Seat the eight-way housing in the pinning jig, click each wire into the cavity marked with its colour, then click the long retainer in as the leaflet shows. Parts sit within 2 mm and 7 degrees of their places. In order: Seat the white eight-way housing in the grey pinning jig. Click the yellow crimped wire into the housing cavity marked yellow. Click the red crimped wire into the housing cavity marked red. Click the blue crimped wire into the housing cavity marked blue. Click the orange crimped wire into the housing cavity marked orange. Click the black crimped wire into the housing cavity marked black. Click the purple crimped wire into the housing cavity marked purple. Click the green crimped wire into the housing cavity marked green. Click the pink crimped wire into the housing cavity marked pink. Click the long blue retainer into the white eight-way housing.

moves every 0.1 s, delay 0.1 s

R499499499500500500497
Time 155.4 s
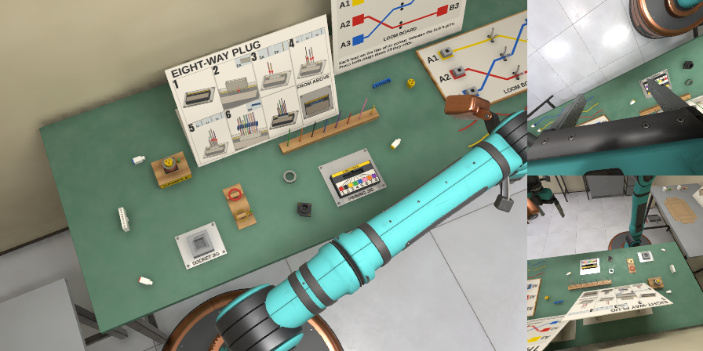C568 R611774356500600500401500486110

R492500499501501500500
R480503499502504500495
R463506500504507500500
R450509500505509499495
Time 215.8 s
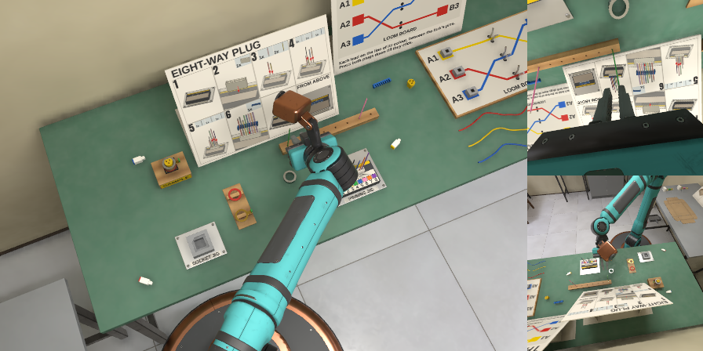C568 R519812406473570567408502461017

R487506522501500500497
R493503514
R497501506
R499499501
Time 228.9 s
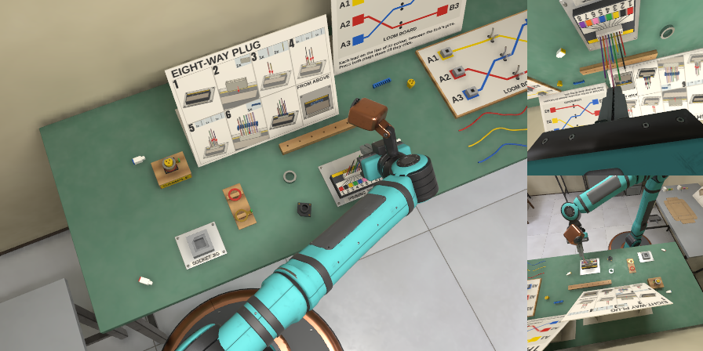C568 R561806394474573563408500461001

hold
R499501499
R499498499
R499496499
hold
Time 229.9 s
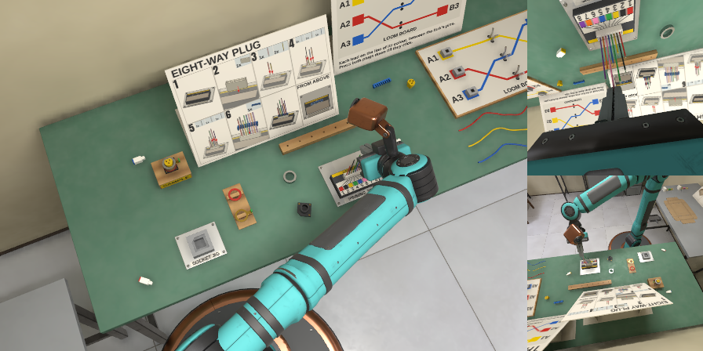C568 R561805394474573563408500461001

hold
R499500499
R499501499500500500515
R499501499500500500508
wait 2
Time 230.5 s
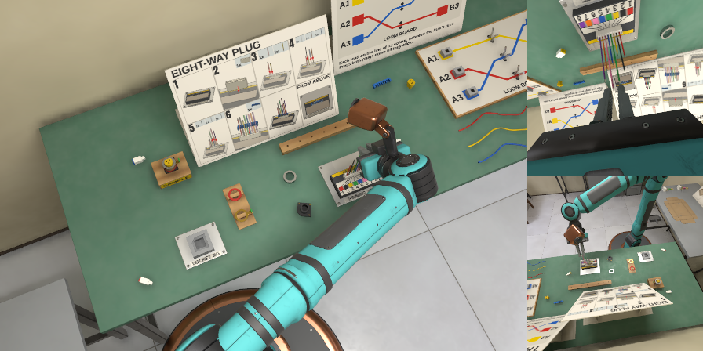C568 R561806394474573562408500461009

R499498500
R497492507
R496488517500500500534
R503493530501499501500
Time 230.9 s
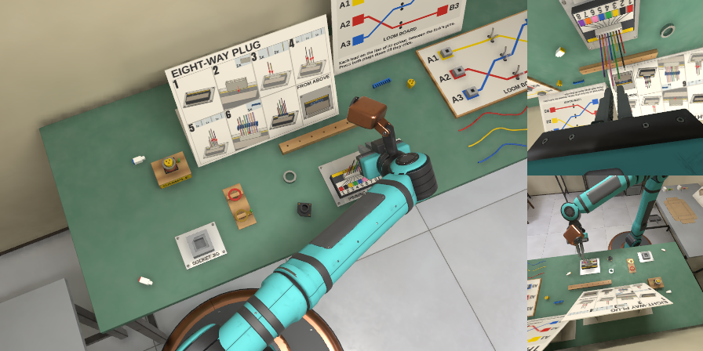C568 R560804395474573562408500461009

R513503540502499501540
R521513548502499501537
R523516551503499501526
R524516552
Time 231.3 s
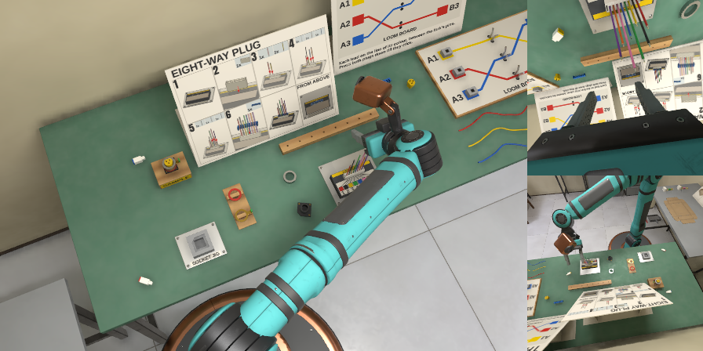C568 R566807412472572563408500460076

R524517552503499501500
R524516552503500501500
R525516552504500501500
R525516552
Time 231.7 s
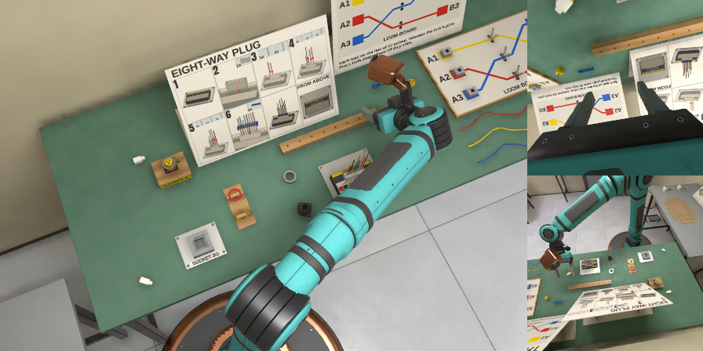C568 R575813432470570565409499459076

R524516553503499501500
R523518552503499501500
R521519549503499501500
R514523540
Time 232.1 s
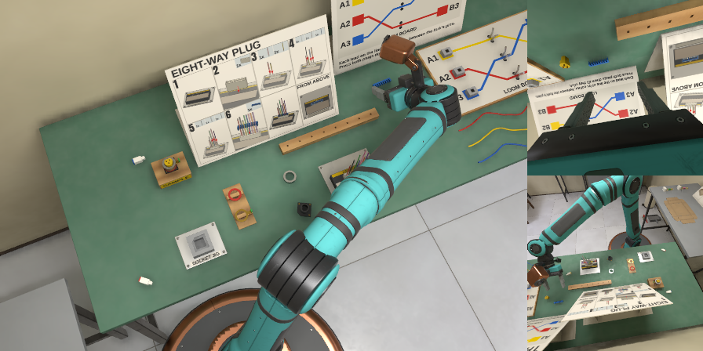C568 R584820451468567567409499458076

R506526531502500500500
R499527521
R497524513
R497515506
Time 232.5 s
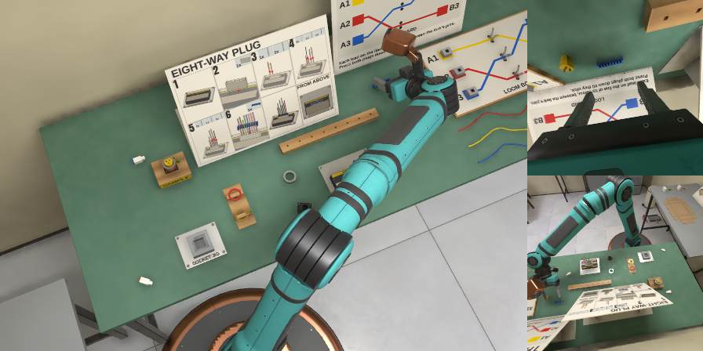C568 R585829460468567568409500458076

hold
hold
hold
R499506501
R498513503
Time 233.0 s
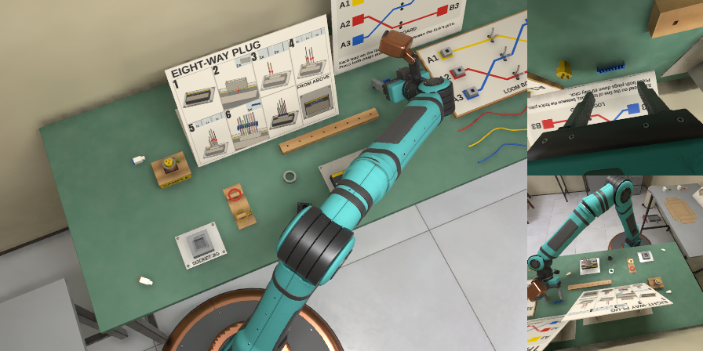C568 R585832461468566568409500458076

R497519504500501500500
R497520504
R497518504
R497516504
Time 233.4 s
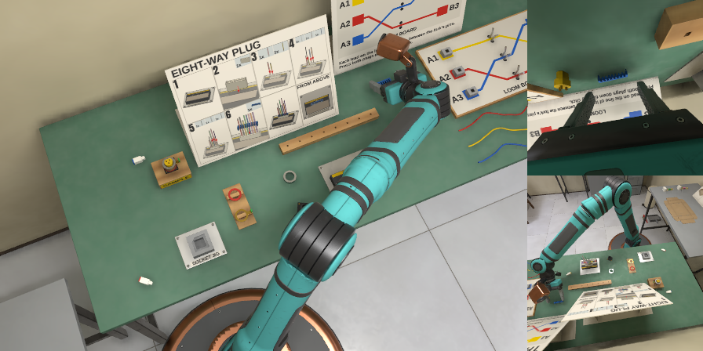C568 R584839463469566568409500459076

R498510502
hold
hold
R499498499500500500491
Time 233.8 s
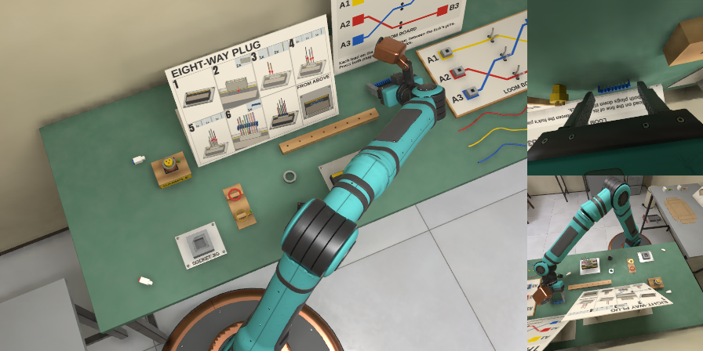C568 R584843464469566568409500459076

hold
hold
hold
R499498499500500500494
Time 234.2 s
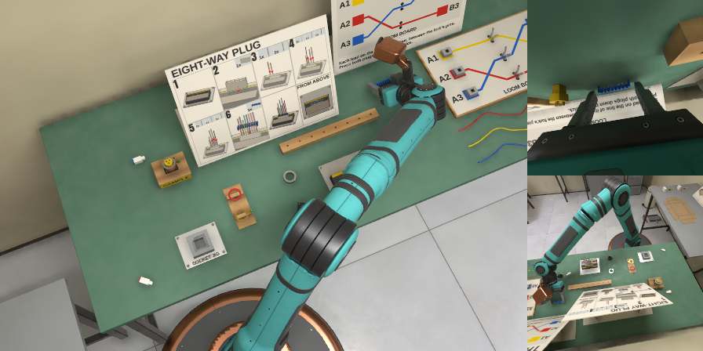C568 R584843464469566568409500459067

hold
R499498499500500500485
hold
hold
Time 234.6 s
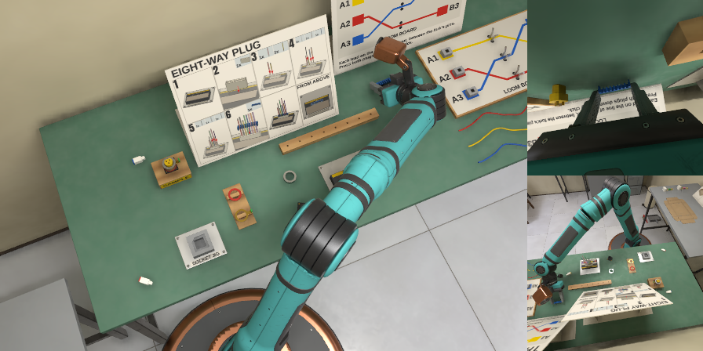C568 R584843464469566568409500459054

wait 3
R500486499
R499473497
R495460487
R489457474
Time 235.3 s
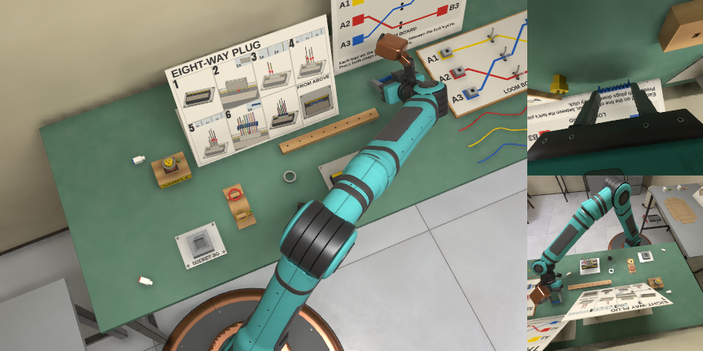C568 R584836463469567568409500458054

R484459461501501500500
R481464452
R480468448
R480470447
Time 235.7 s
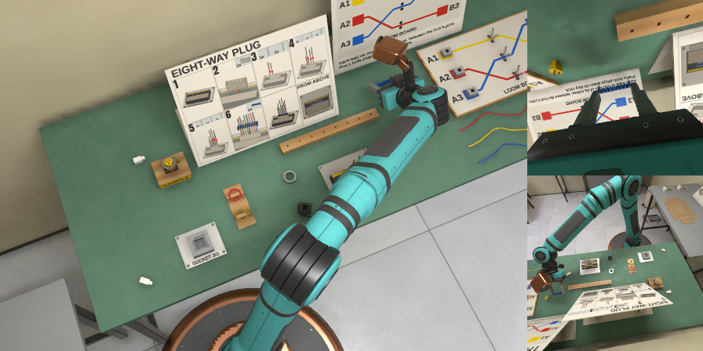C568 R577823447470566569409500460054

R479471447499500500500
R478470447
R479470447
R479470447
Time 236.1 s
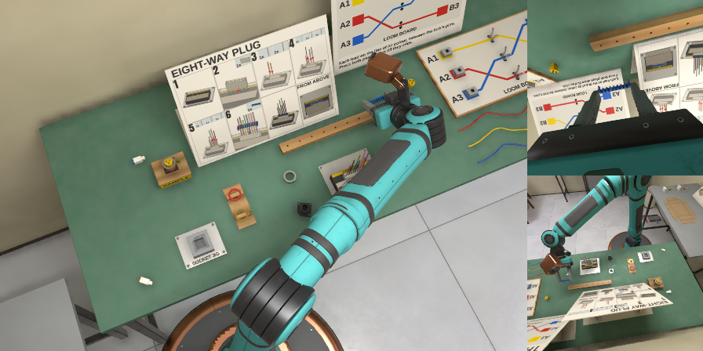C568 R570812428470566569408500460054

R479470447499501500500
R479470447
R479470447
R479474448500500500500
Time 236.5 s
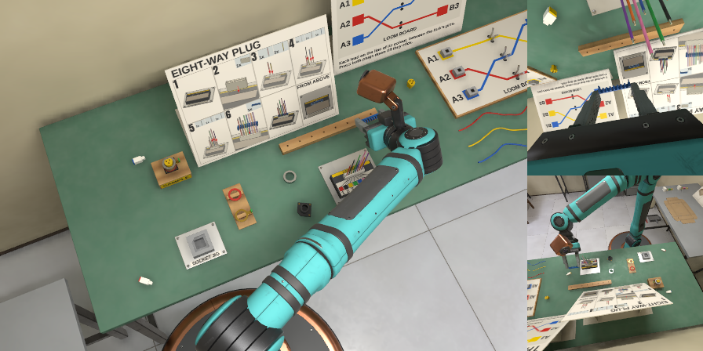C568 R564803412470566569408500461054

R482489455
R486509465
R492531479
R497543490
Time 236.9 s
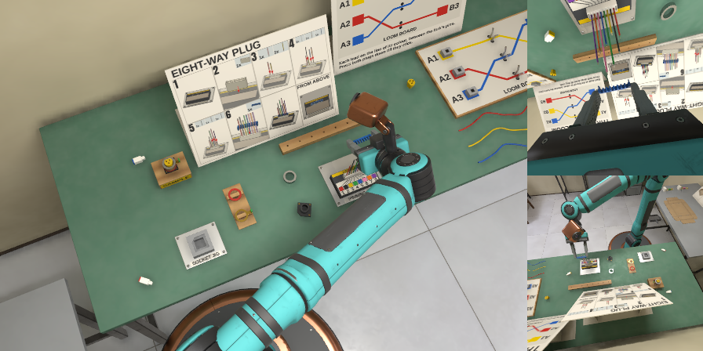C568 R557803396471566569408500461054

R499550497
R500550499
R500546498
R500539496
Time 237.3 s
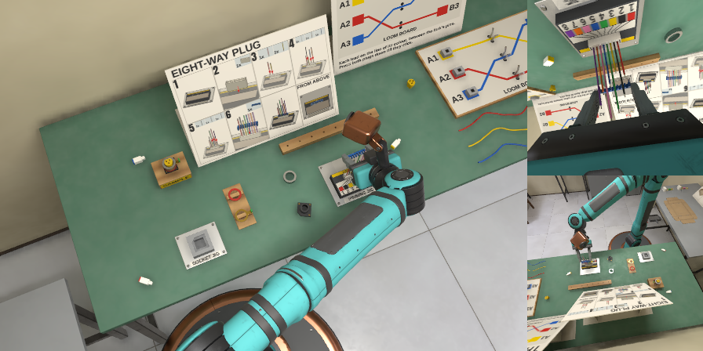C568 R557821396470566569408500461054

R501531496
R501523495
R500513496
hold
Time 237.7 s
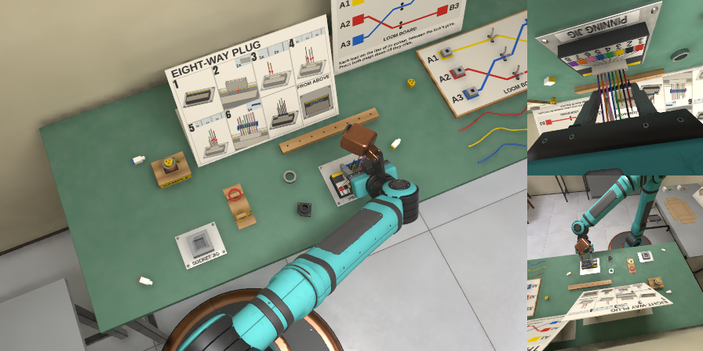C568 R558831394470566569408500461054

hold
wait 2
R500500499
R501501498
R502502497499501500500
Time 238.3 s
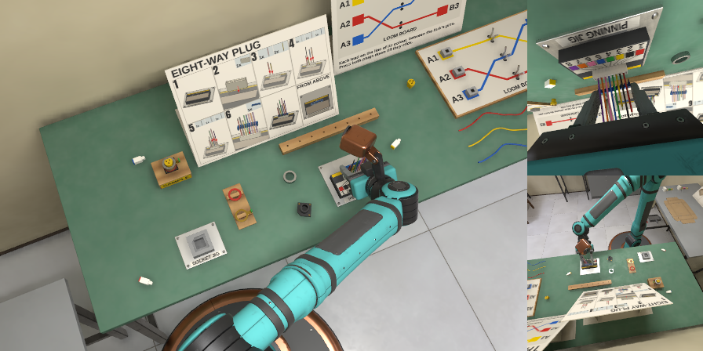C568 R558831394470566569408500461054

R501502497
R501501496
R501501495
R501500495
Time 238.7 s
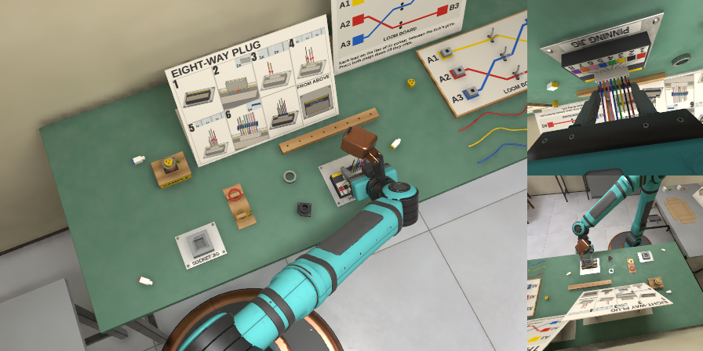C568 R559832393471567568408499461054

R501500495
hold
hold
R499499499
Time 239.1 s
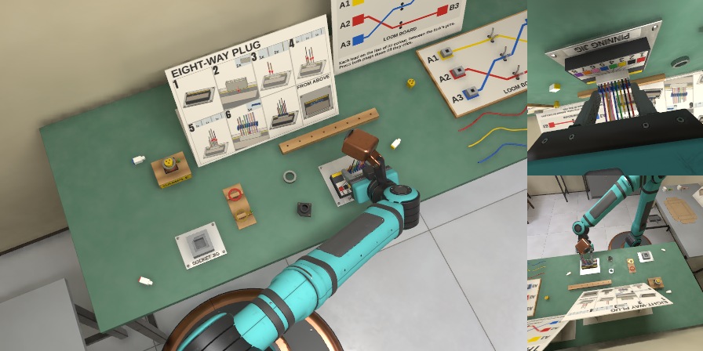C568 R559833392471567568408499461054

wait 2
R499499499501499500500
R499500499
R500502498
R500504499
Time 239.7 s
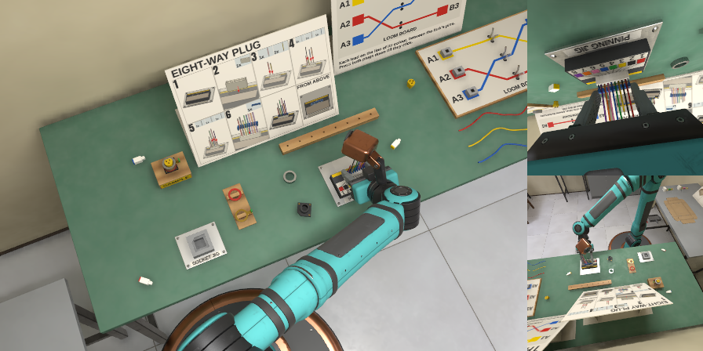C568 R559833392470566569408500461054

R500505499
R499505499
R499505499
R499506499
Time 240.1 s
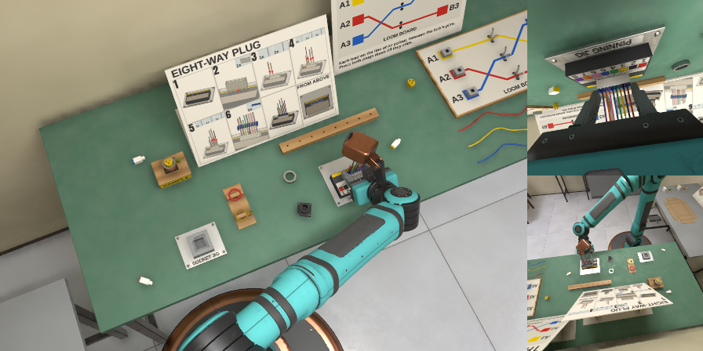C568 R559835392470566569408500461054

R499506499
hold
R499505499
R499503499
R499500499
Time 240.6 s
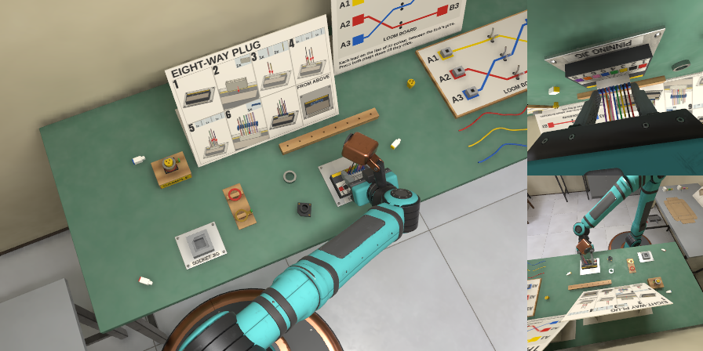C568 R559835392470565570408500461054

R499498499499500499500
R499496499
hold
hold
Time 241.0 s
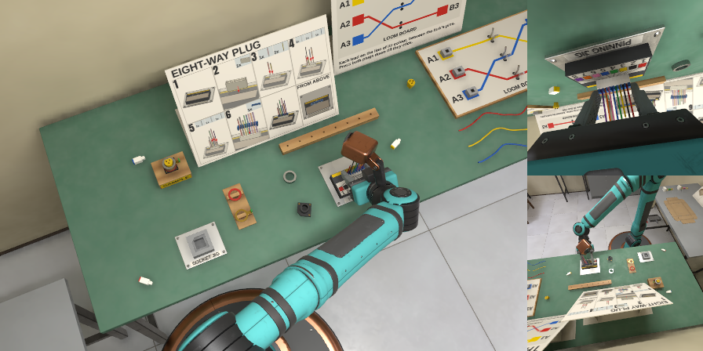C568 R559834392471566569408500461054

hold
R500500499
R500501499500500500515
hold
R499500499
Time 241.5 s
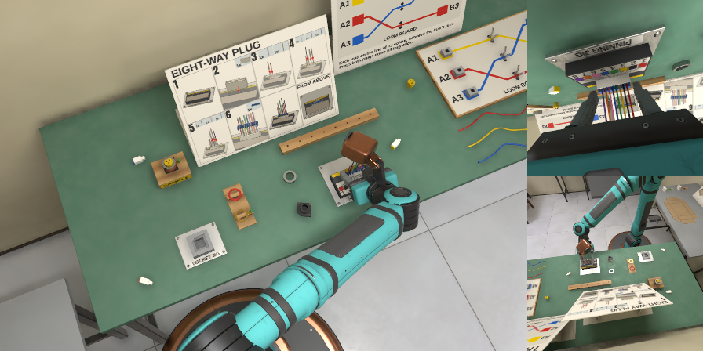C568 R559835392471566569408500461069

hold
R499498498
R502492492
R505485484
R508478478
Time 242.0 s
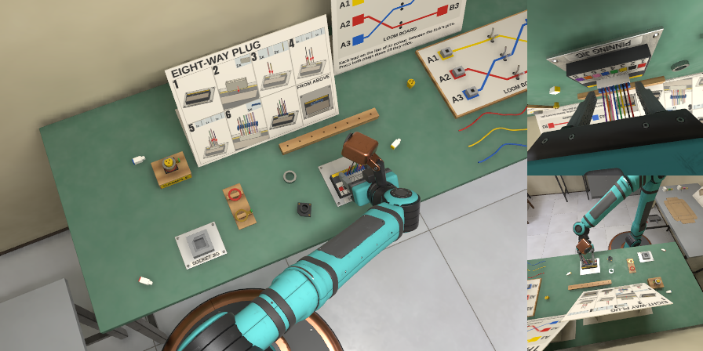C568 R560834391471566569408500461069

R510473475
R511467474
R512463471
R512459470
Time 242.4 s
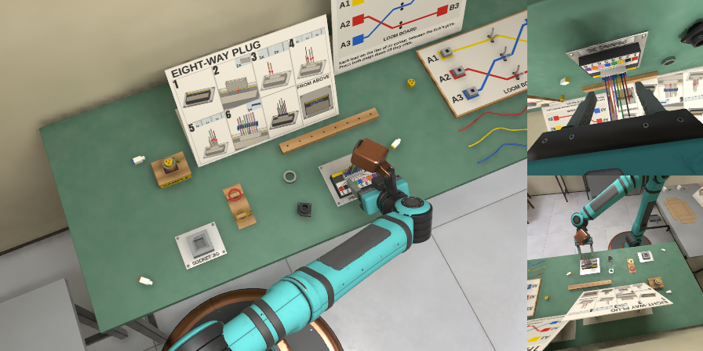C568 R564822380471566569408500461069

R511458470
R509465475
R506473481
R504485489
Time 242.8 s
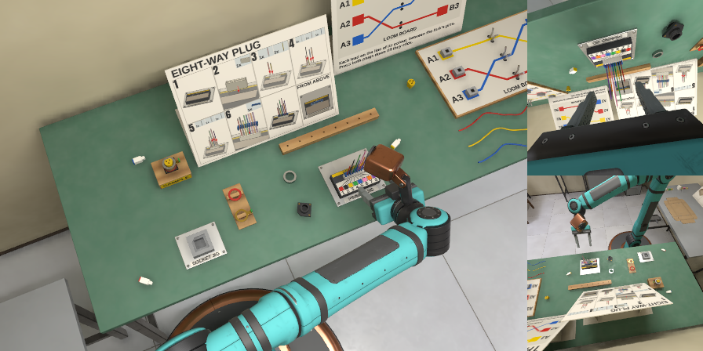C568 R568810371471566569408500461069

hold
hold
hold
hold
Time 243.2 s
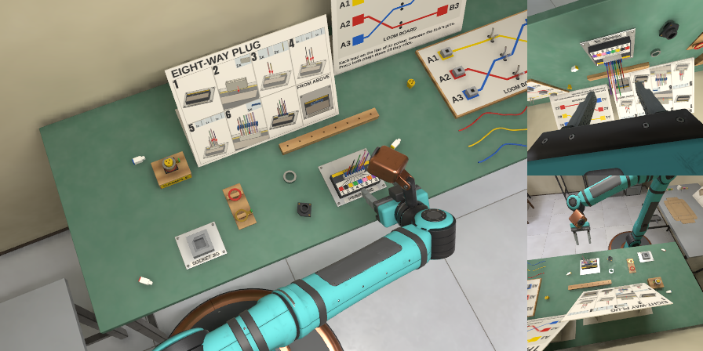C568 R568808370471566569408500461069

hold
hold
hold
hold
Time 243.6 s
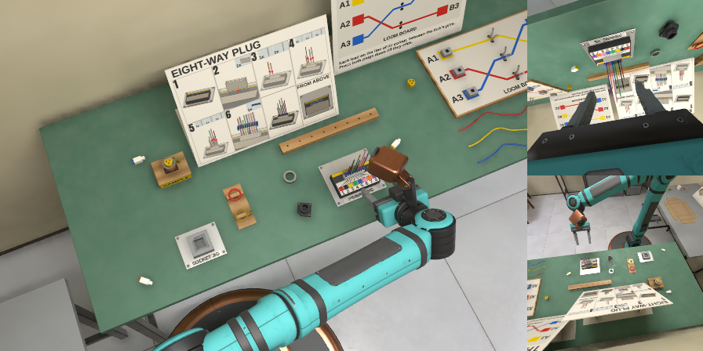C568 R568808370471566569408500461069

hold
hold
hold
hold
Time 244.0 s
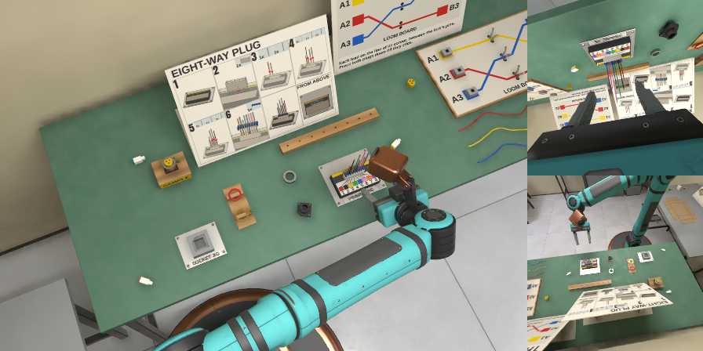C568 R568808370471566569408500461069

done
